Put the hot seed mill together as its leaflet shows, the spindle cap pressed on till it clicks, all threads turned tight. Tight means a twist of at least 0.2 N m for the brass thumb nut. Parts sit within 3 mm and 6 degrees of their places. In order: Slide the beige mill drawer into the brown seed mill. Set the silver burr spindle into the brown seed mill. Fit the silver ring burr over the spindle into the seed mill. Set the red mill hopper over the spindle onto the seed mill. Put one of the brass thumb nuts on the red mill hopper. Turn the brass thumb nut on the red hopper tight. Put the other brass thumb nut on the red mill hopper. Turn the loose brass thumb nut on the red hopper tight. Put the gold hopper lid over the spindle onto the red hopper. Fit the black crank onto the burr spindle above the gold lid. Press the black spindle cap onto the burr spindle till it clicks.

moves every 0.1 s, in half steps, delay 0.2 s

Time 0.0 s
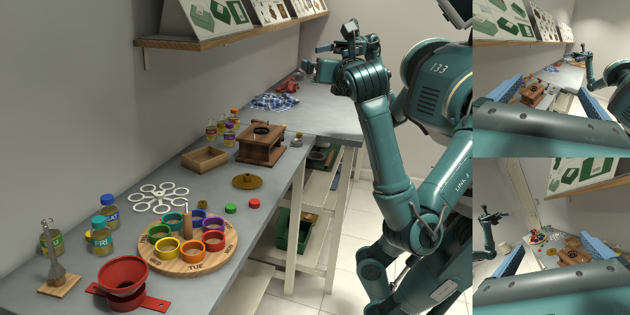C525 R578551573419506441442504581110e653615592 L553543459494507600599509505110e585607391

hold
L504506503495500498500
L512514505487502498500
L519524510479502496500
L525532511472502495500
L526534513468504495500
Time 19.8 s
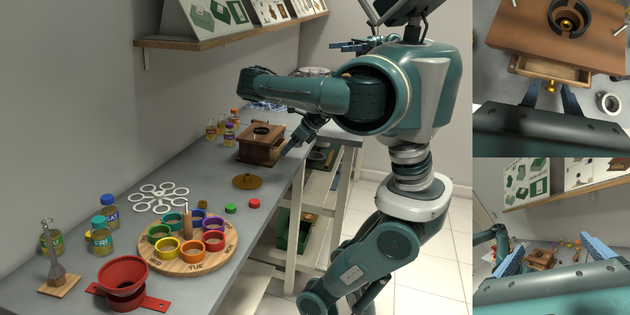C525 R590551600401506486486504599110e665615582 L539634543446581522538500593040e510562493

L482500508
L487500505
hold
hold
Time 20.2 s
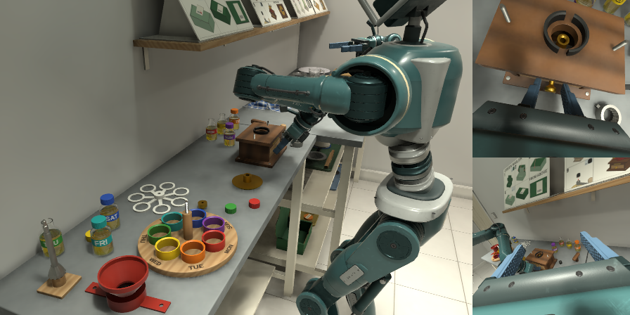C525 R590551600401506486486504599110e665615582 L535634545446582522538500593040e508562491

hold
L505494497
L518488487499500498500
L527486471495498487500
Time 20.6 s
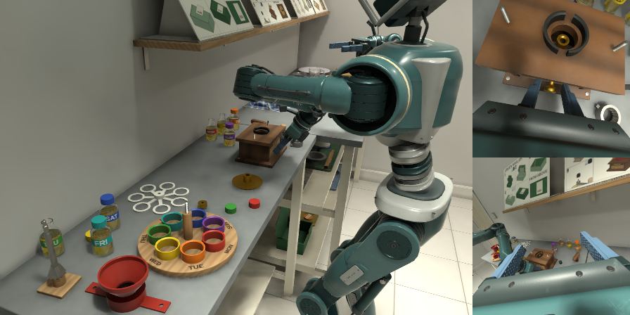C525 R590551600401506486486504599110e665615582 L536633545446581522537500593040e509562492

L523488455493492479500e480492472
L506494433491488475500
L486498414491486475500
L469498405493486479500
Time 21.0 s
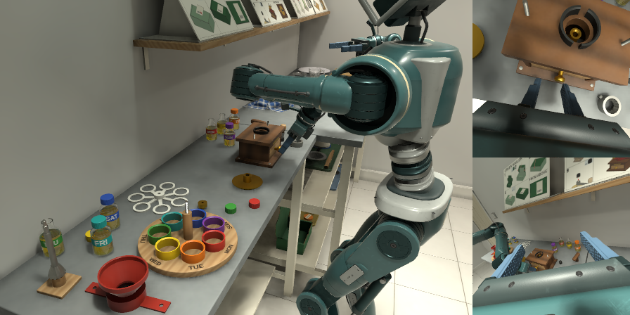C525 R590551601401506486486504599110e665615582 L540631535457589515533500594040e504560485

L456498405495486482500
L445496411497484486500e464486378
L437494416496484489500e473480375
L428490421498484492500e488484373
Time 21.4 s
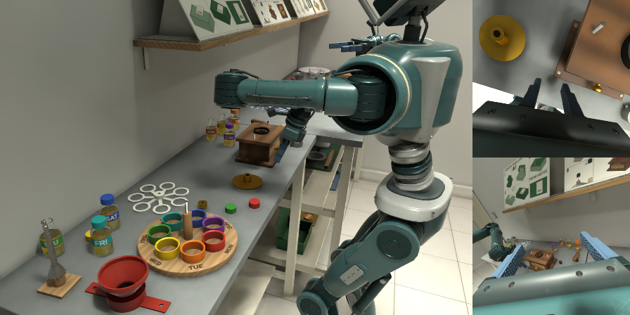C525 R590551600401506486486504599110e665615582 L530630515469595508522499598040e495559461

L425488428500484496500e500482378
L419486433499484498500e509484382
L415484438498484501500e517490392
L414480441499484503500e524490404
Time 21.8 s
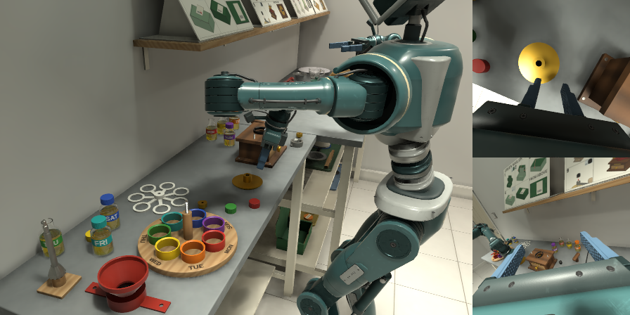C525 R590551600401506486486504599110e665615582 L514628499472596504510499600040e494556433

L412478442499482503500
L410480443498482505500
L411480444498484505500
L410480443499484507500
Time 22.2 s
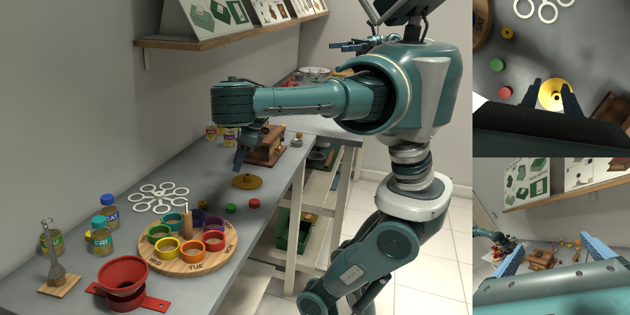C525 R590551600401506486486504599110e665615582 L495623486470595500497499600040e500554414

L412482442499482507492
L413482439499482507500
L415482438498482508500
L415482435499482510500
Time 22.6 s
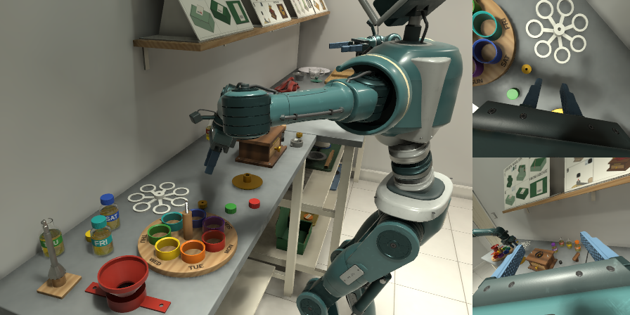C525 R590551600401506486486504599110e665615582 L475619473466594495484499599032e506555402

L419484433499482510500
L420484428496482509500
L422484427496482509500
L427486424497482511500
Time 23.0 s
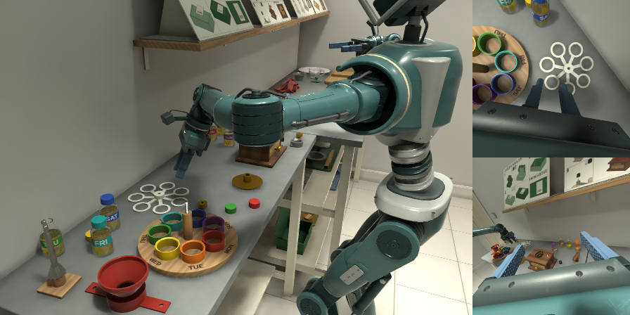C525 R590551600401506486486504599110e665615582 L457615458461592489471500596032e510556397

L430486420497482511500
L434484415496482509500
L438484414496484509500
L440484410494484510500
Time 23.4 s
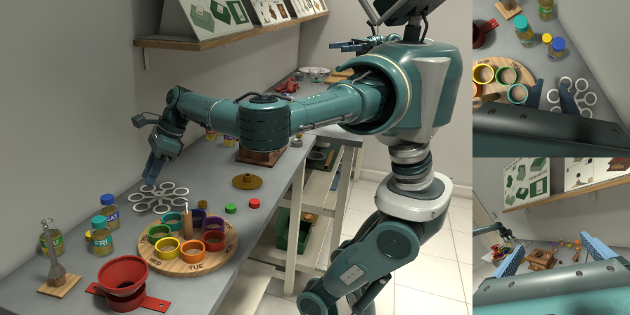C525 R590551600401506486486504599110e665615582 L441612441457588481458499591032e513556394

L445482410494484510500
L449482409494484510500
L451484406494484510500
L452484403494484510500
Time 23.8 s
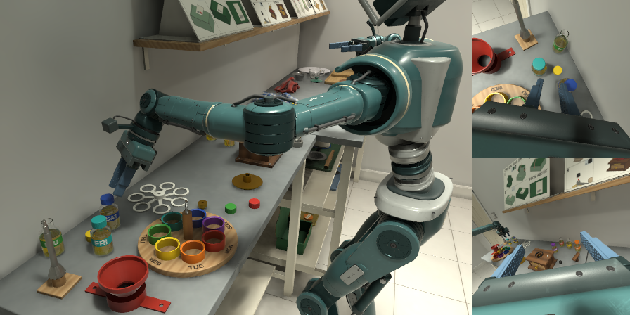C525 R590551600401506486486504599110e665615582 L428609421454584472447499585032e514557392

L457484403493486508500
Re501500502 L460484408493488508500e497492504
L463486413493488508500
L469490433493492508500
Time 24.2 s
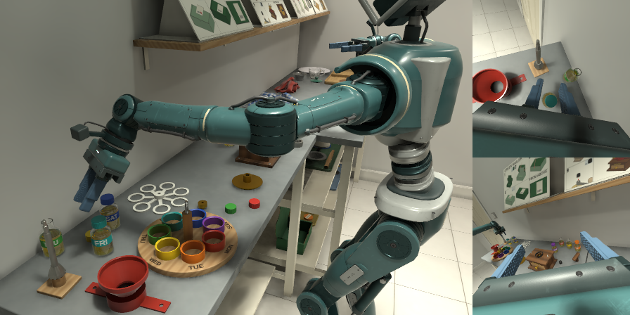C525 R590551600401506486486504599110e665615582 L419605399452580463438499579032e514556392

L480498456495498507500
L491498480497500504500
L498500492
hold
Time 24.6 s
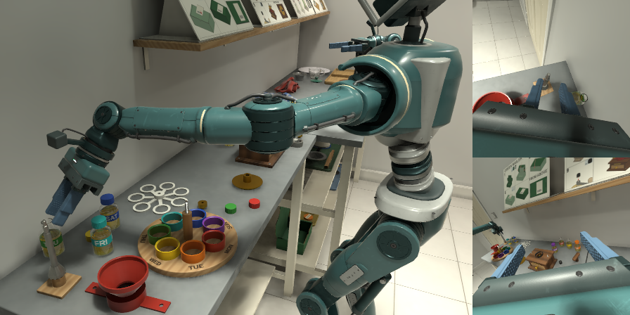C525 R590551600401506486486504599110e665615582 L414604388450576459436499577032e514556392

hold
hold
L498514497
L494530490
L491538484
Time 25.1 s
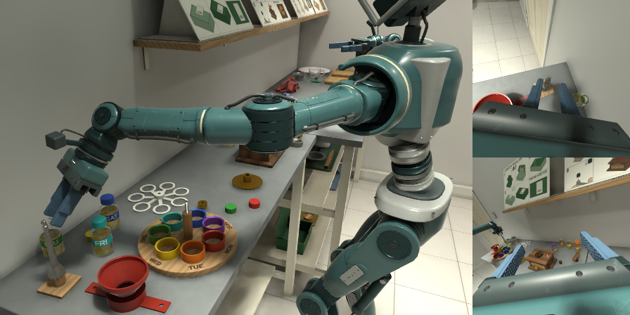C525 R590551600401506486486504599110e665615582 L413605388450576459436499577032e514556393

L491540484
L491534484
L490530487499500498500
L491524492
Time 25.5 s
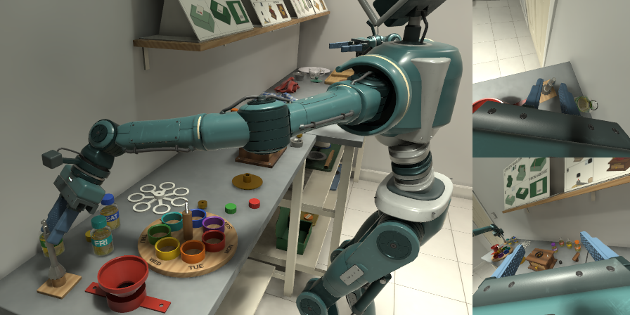C525 R590551600401506486486504599110e665615582 L412613384450576459435499576032e512557395

L492520493
L493510495
hold
hold
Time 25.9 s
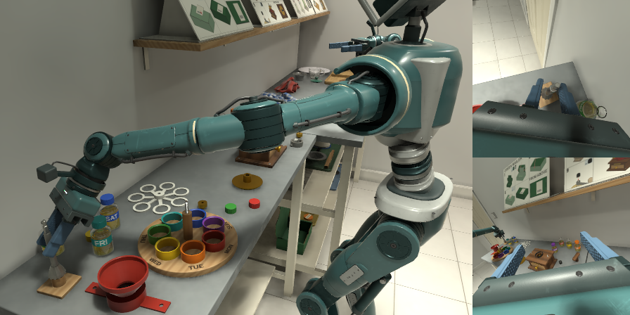C525 R590551600401506486486504599110e665615582 L410618383451577458436500576032e509558398

L503500501501500502468
hold
hold
hold
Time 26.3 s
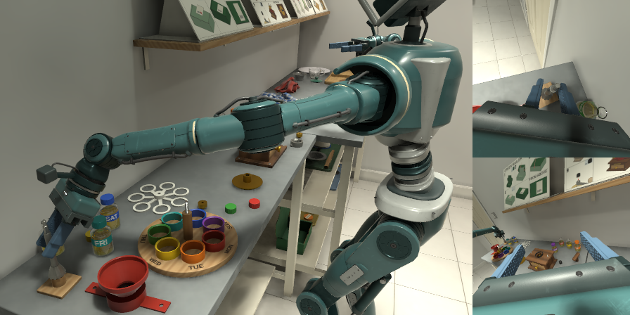C525 R590551600401506486486504599110e665615582 L410618383450576459436499576022e510558397

hold
hold
hold
hold
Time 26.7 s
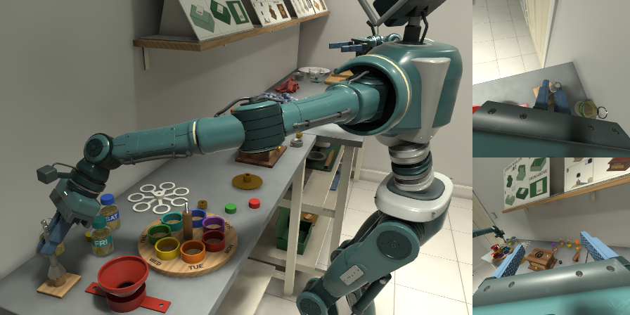C525 R590551600401506486486504599110e665615582 L410618383450576459436499576011e510558397

L500478500
L498458501498500501500
L498446508494502506500
L497444520490506510500
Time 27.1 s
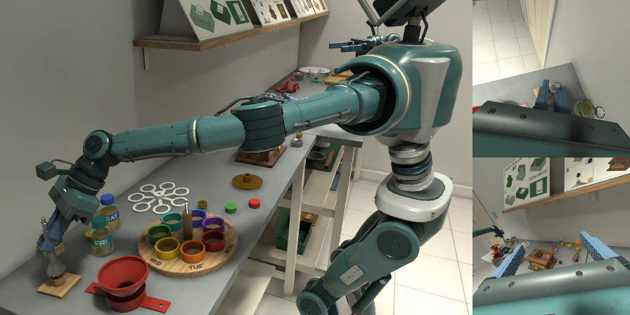C525 R590551600401506486486504599110e665615582 L410613383450576458436500576011e510558396

L498442545488508516500
L499444572486510520500
L504452589486512517500
L509460598491514512500
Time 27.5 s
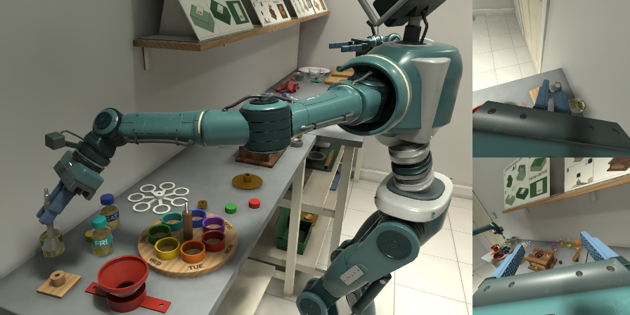C525 R590551600401506486486504599110e665615582 L409601392440566455440500580011e513557393

L516468601494514510500
L522476605495516507500
L528482603497518506500e495492507
L534486600497520506500e498490508
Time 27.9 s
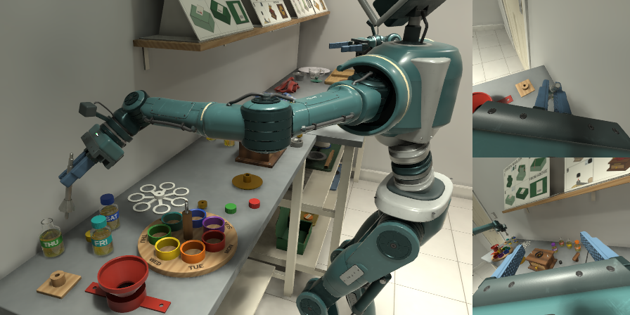C525 R590551600401506486486504599110e665615582 L413594415430558459450500586011e513556394

L542490598497522504500
L547494600500524500500
L552498597500526500500
L557500594499528498500
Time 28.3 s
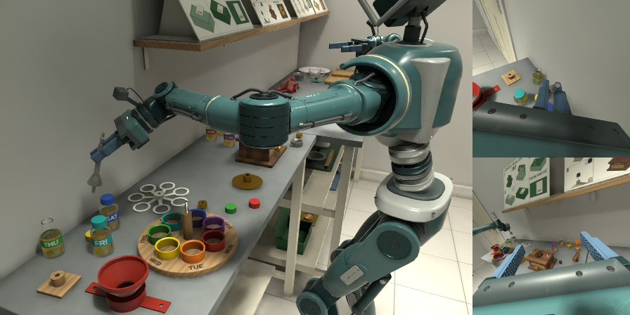C525 R590551600401506486486504599110e665615582 L422591437422556471465500594011e512555395

L561502592501528497500
L563504591501528497500
L564504590500530496500
L566506589502532495500e492492514
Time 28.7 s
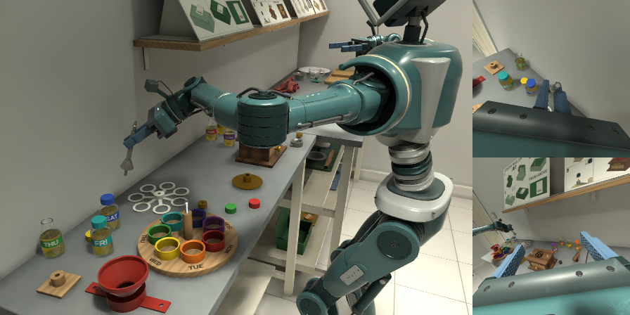C525 R590551600401506486486504599110e665615582 L435592457418556488485500599011e511555396

L568506588502532495500e490486515
L571504589499532494500
L572506588499532494500
L571506586499532494500
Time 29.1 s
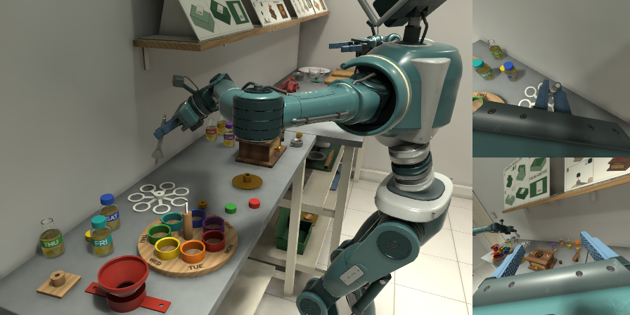C525 R590551600401506486486504599110e665615582 L451593477420560507509500600011e508553399

L570504587499534494500
L569502590499534494500
L570500591499532494500e473482550
L568498592499532494500e473478559
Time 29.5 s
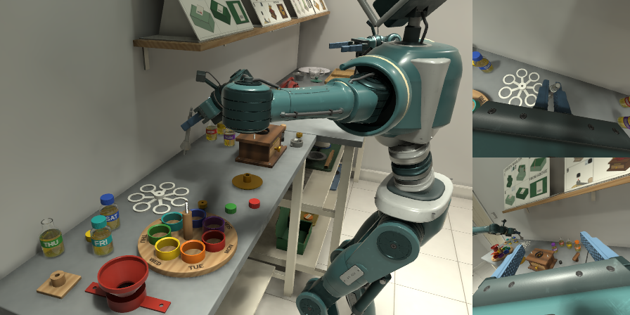C525 R590551600401506486486504599110e665615582 L466594496427564526534500594011e503551407

L565496592497534495500e476476564
L565494592497534495500
L565492592497534495500
L565492592497536495500
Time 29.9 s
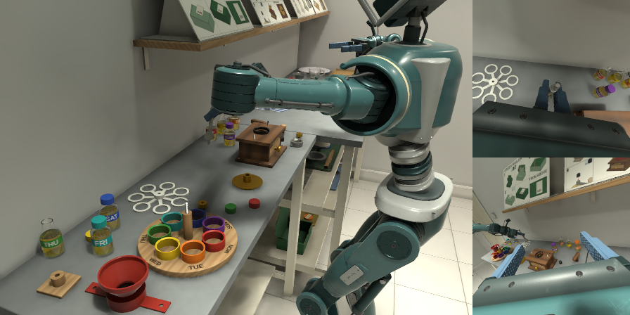C525 R590551600401506486486504599110e665615582 L481593516439567541556500583011e498546421

L564490590497536495500e489478566
L564488585495536496500
L564488577496536497500
L563492568495536496500
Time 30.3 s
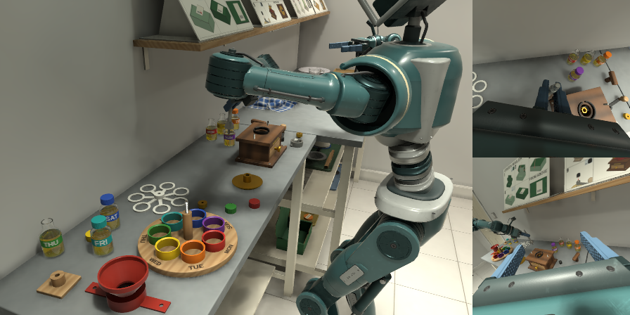C525 R590551600401506486486504599110e665615582 L496591536454571554576500565011e495542437

L559494556495536496500e501488543
L559494547496536497500e503486533
L556496538496536497500
L548500528495536498500
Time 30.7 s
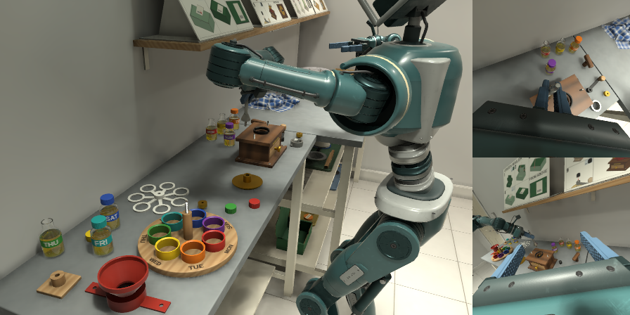C525 R590551600401506486486504599110e665615582 L509590549472574561591500541011e495540447

L539506520495536498500
L530510513497534499500
L520510507499526498500
L510508501500516500500
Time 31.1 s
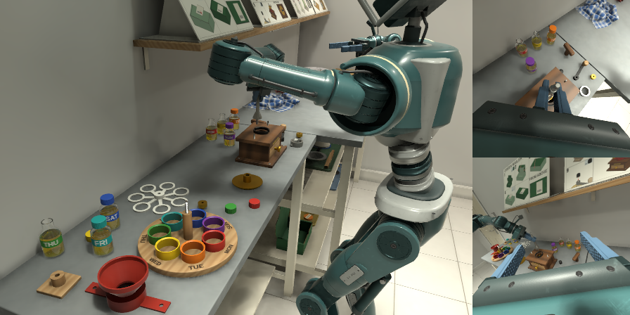C525 R590551601401506486486504599110e665615582 L518591554490577564599500515011e495541450

L503504501500508500500
hold
L499500498
hold
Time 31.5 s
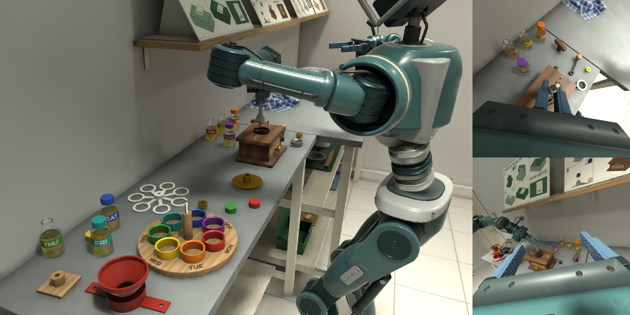C525 R590551600401506486486504599110e665615582 L519592554495577564600500508011e495542450

hold
hold
L504506500
L508518498
L510526497500498500500
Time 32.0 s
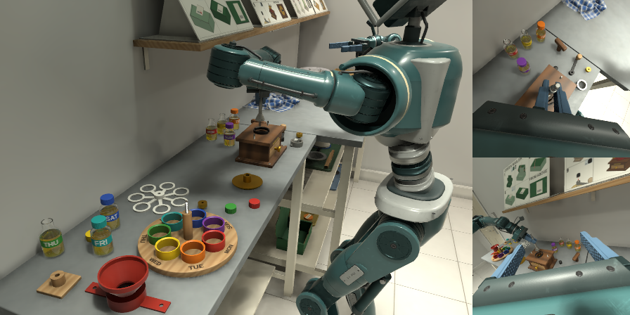C525 R590551600401506486486504599110e665615582 L520593554495577564600500508011e495542450

L506526499
L504522500
L502522499
L500520500
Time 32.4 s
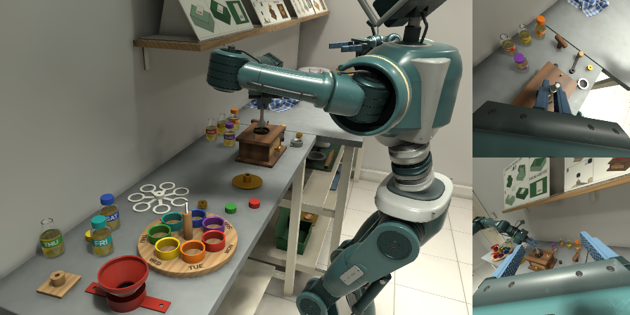C525 R590551600401506486486504599110e665615582 L521598554495577564600499509011e494545451

L500520500
L500522500500500500500
L500520500
L500514500
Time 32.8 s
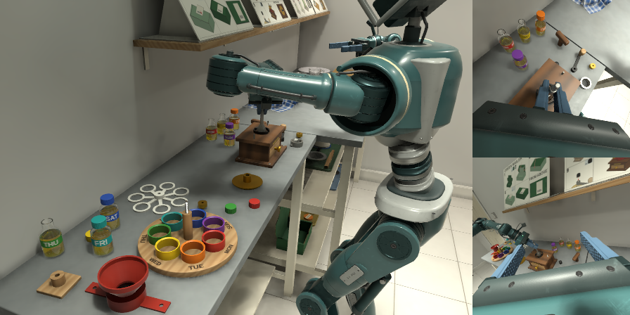C525 R590551600401506486486504599110e665615582 L521603554495577564600500509011e494548451

hold
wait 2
L500500500500500500500
hold
hold
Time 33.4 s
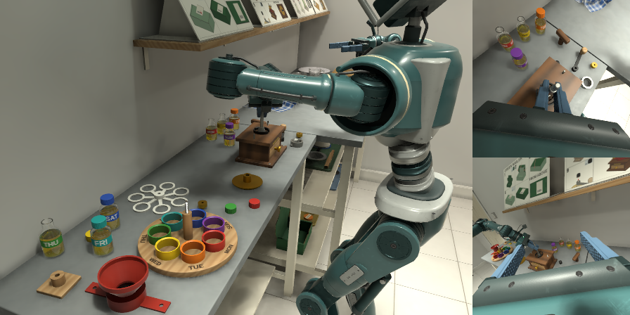C525 R590551600401506486486504599110e665615582 L521604554494576564600500509011e494549451

hold
L500500500500500500516
hold
hold
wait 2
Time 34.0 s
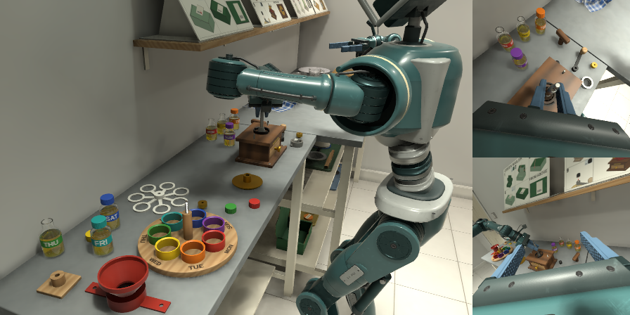C525 R590551600401506486486504599110e665615582 L521604554494576564600500509027e494549451

hold
L502488487
L501474474
L497472467
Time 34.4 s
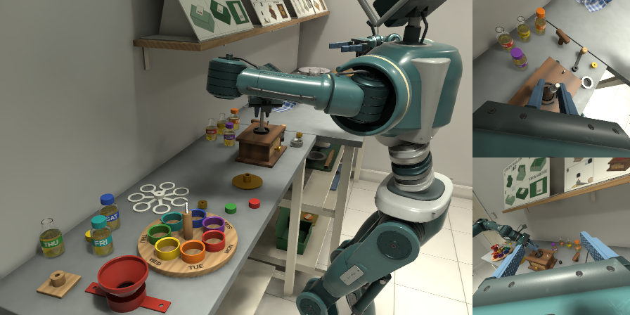C525 R590551601401506486486504599110e665615582 L521603553494576564600500509027e494548450

L490478462
L473490448500502500500
L457504435500504500500e507502411
L447508426500504500500
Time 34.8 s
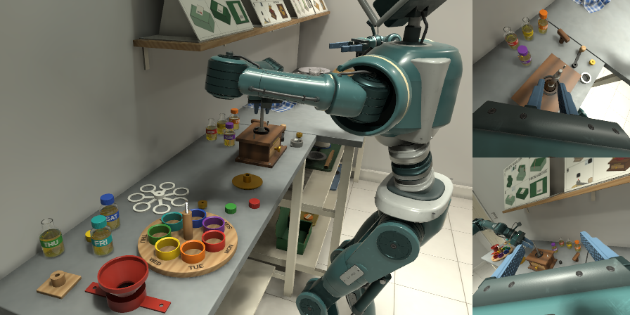C525 R590551601401506486486504599110e665615582 L519599544495576564600500508027e494547439

L448508428
L459506443502502499500
L473504460
L486502480500502500500
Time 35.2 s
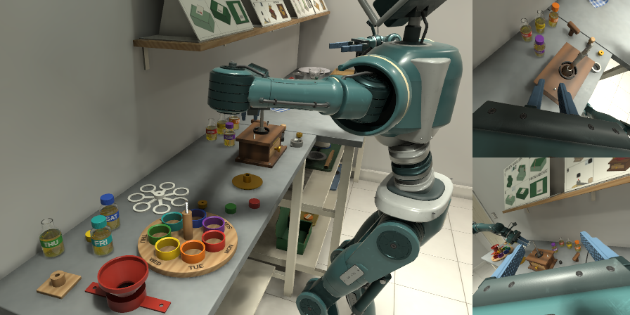C525 R590551600401506486486504599110e665615582 L508600529496576565600500506027e498550420

hold
hold
L500500500
B499500501
B493495510
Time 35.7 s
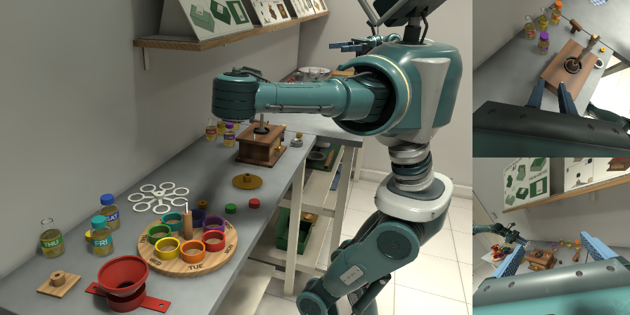C525 R590551601401506486486504599110e665615582 L506601527497576565600500505027e499550416

B482488527
B471480545
B464474556
B462472559
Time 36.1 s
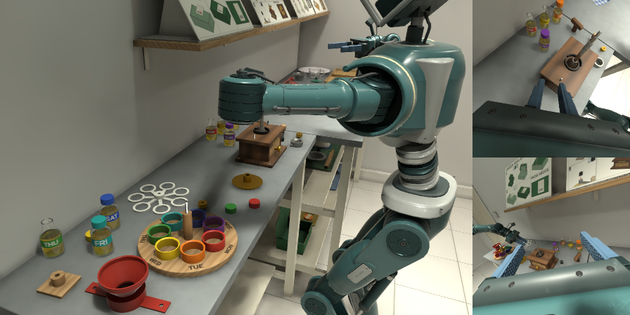C525 R589551599402506480480504598110e666615585 L510601520494576565599499510027e513550407

B464474555
B471479545
B482487529
hold
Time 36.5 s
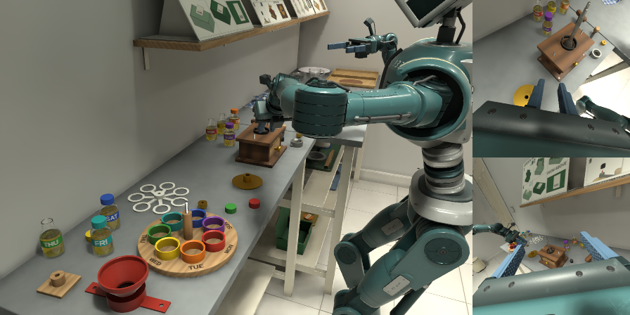C525 R590551593407506464464504593110e668615593 L526600502482576563596500527027e546550392

hold
hold
hold
hold
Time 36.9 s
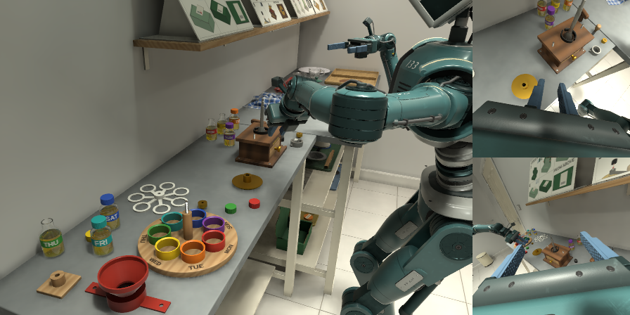C525 R590551592408506461461504592110e667615594 L528601499480576562595500531027e549550391

hold
R493524495503498494500
R483548491507498484500
R476572486511496478500
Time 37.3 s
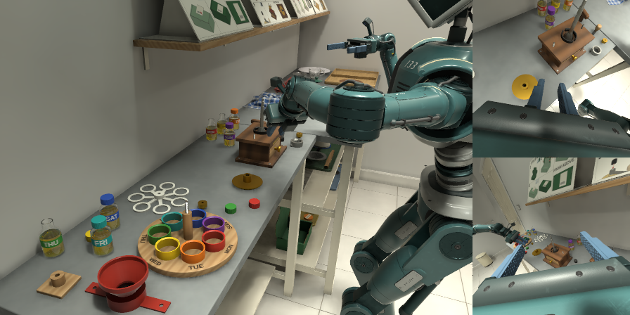C525 R590552592408507461461503592110e668615593 L528601499480576562595500531027e549550391

R470588483515496473500
R464598481516494471500
R463598479516494468460
R463598479517492470460
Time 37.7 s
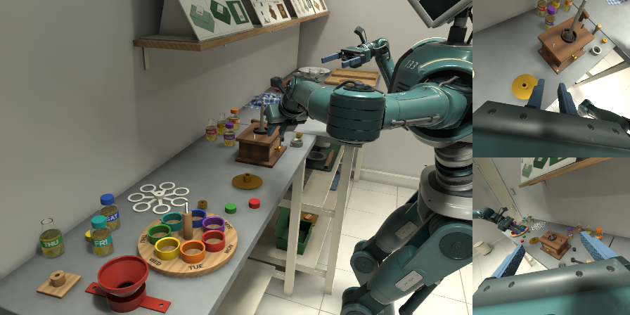C525 R584569588412526459459502591110e672615592 L528600499480576562595500531027e549550390

R463596479516492471463
R461596480516494471500
R460594481518494471500e479482523
R460594481518492471500e465486524
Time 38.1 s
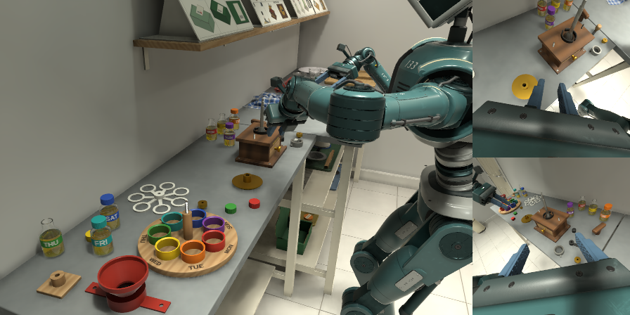C525 R575590584424550459454502589082e673611596 L528600499480576562595500531027e549550391

R460592481518494471500e457488522
R461588483517494472500e452494516
R466580485516494475500e448502506
R474564487513496481500
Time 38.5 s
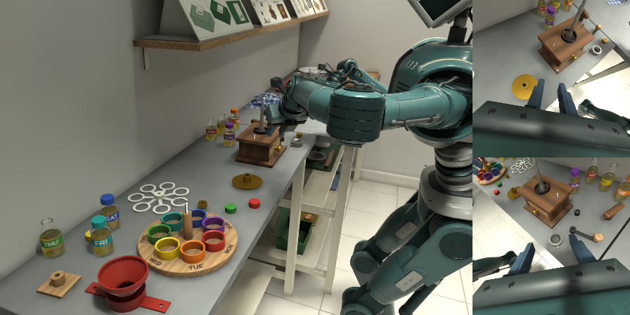C525 R566611579439571464449501586068e664609600 L528600499480576562595500531027e549550391

R483542491509498488500
R491520496
R497506499502500499500
R500500500
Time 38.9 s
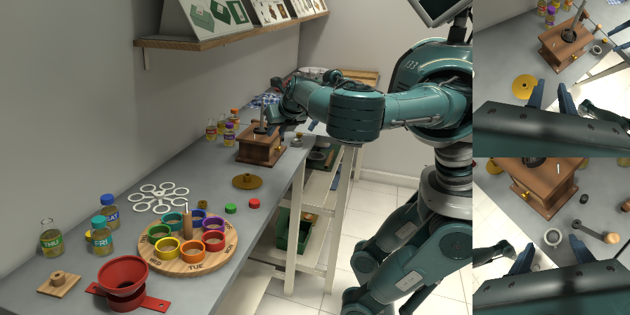C525 R561624577450581468446500584068e657610600 L528600499480576562595500531027e549550391

hold
hold
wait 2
R490518494500498500500
R481536487499496498500
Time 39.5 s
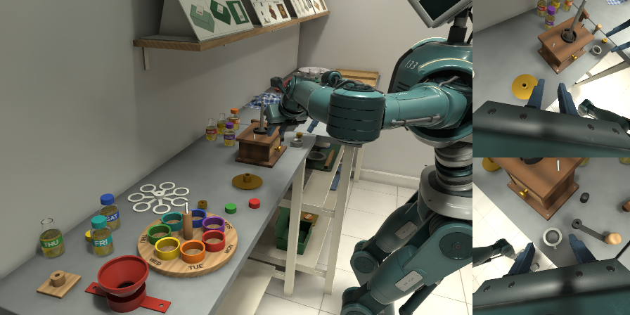C525 R561624577450581469447500584068e657610600 L528600499480576562595500531027e549550390

R479540487499496498500
R480538488
R485534490
R489528492
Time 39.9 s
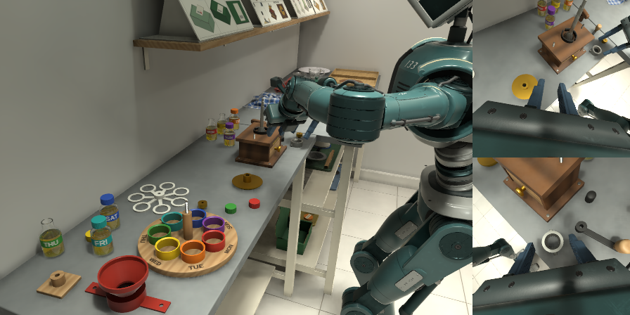C525 R557632574452581467444501583068e654613597 L528600499480576562595500531027e549550390

R493514495
R497504499
hold
R500500500500498500460
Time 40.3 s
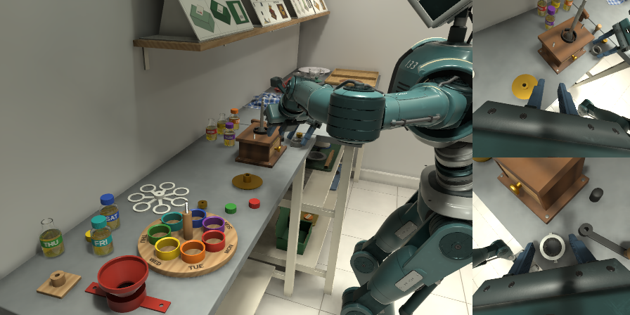C525 R555636573452581467444500583068e653614596 L528600499480576562595500531027e549550390

R500500500500498500460
R500500500500500500460
R502500499500502500460
R502500499500500500460
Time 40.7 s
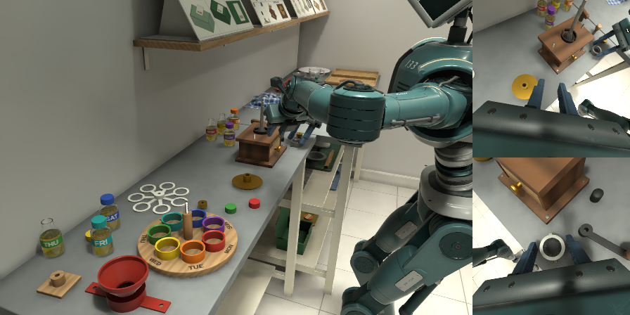C525 R555636573452581467444500583049e653614596 L528600499480576562595500531027e549550390

R500500500500500500490
R498500501500500500490
R500500500500500500490
R500500500
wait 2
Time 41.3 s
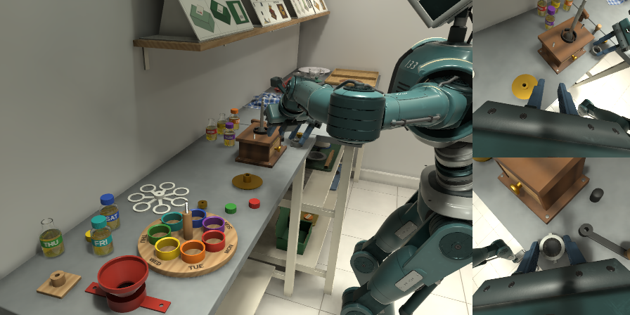C525 R555636573452581467444501583048e653614596 L528600499480576562595500531027e549550390

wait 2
R499478503500504500500
R499452503500512500500
R497426502502520499500e478494506
R493410499502526499500
R487402498500532500500
